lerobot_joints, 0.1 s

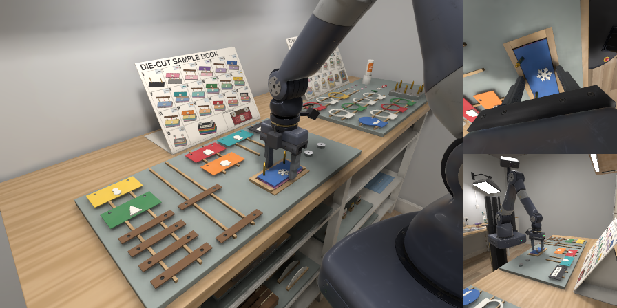R joints -10 40 103 0 37 79, 445 68 41, 0 0 -100, -93 -36 0, 67. Torso joints 499. Base. Camera -64 402 428, 81 -31 -50, -37 -93 -2
{"j1.pos": -10.0, "j2.pos": 40.1, "j3.pos": 103.1, "j4.pos": 0.0, "j5.pos": 36.6, "j6.pos": 79.0, "grip.pos": 61, "t1.pos": 498.6, "forward.pos": 0.0, "left.pos": 0.0, "turn_left.pos": 0.0}

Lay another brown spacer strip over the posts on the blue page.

{"j1.pos": -10.1, "j2.pos": 38.6, "j3.pos": 102.8, "j4.pos": 0.0, "j5.pos": 38.3, "j6.pos": 79.0, "grip.pos": 61, "t1.pos": 498.7, "forward.pos": -0.1, "left.pos": 0.0, "turn_left.pos": 0.0}
